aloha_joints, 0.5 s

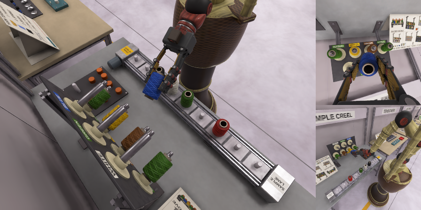R joints -46 -6 55 112 17 -45 3, 483 388 351, 75 48 -45, -47 87 15, 54. Torso joints 440. Base. Camera 617 723 820, -19 -47 -86, -91 41 -2
[-0.804, -0.113, 0.958, 1.954, 0.297, -0.780, 0.059, 0.41, 0.440, 0.000, 0.000, 0.000]

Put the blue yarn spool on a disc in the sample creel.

[-0.718, -0.095, 1.020, 1.930, 0.436, -1.079, -0.109, 0.31, 0.440, 0.000, 0.000, 0.000]
